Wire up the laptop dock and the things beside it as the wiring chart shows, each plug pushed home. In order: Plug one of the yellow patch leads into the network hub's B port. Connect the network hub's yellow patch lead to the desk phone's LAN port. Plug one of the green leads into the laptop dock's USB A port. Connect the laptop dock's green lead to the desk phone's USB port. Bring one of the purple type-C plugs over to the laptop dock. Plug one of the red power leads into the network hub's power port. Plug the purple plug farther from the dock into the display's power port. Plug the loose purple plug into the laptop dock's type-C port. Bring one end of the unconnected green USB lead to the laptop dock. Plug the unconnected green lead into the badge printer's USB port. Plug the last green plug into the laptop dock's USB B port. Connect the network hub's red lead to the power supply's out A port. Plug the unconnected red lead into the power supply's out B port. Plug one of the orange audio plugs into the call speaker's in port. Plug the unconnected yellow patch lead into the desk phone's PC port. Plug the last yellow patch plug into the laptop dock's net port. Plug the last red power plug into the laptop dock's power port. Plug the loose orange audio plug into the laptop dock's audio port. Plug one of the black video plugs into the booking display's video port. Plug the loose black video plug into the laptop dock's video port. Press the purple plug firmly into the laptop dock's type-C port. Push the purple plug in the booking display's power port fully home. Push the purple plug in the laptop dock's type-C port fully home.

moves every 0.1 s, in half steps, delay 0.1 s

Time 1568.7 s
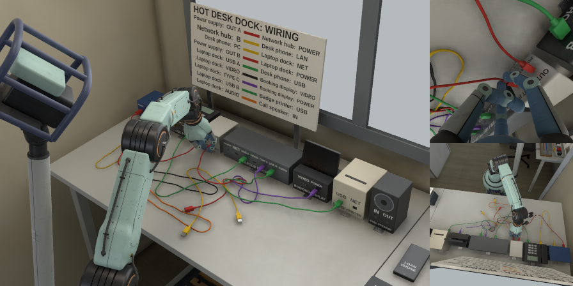C535 R473782639517596521562473573017t500528602i509505647m490506647e440703544

hold
hold
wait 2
R501502502
R504502502
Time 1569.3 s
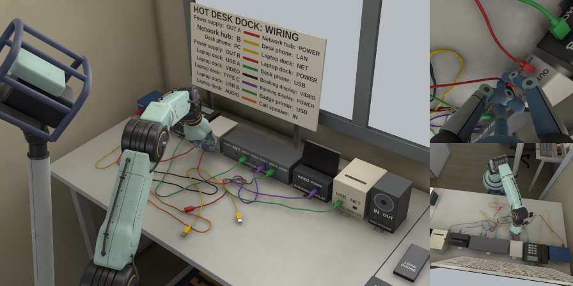C535 R473782639517596521562473573017t500529602i508505647m490505647e440703544

R506502506
R507500508
R507500508i498501500m502501500
R507500508i497503500m502504500
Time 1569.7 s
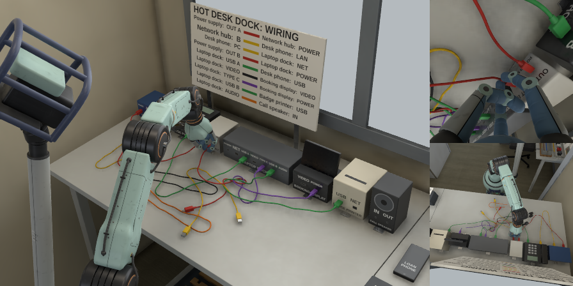C535 R474782640517596521562473573015t500529602i508502646m490503646e441704545

R508500509i497506501m503507500
R510500513i496509501m504511500
R511500515i496513502m505515501
R513500514i496517502m507520501
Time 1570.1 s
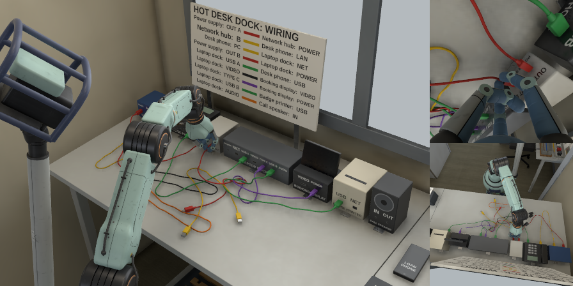C535 R475782641517596521562473573014t500528602i507500646m490500646e441706546

R514500515
R514500515
hold
Ri500504500m501505501
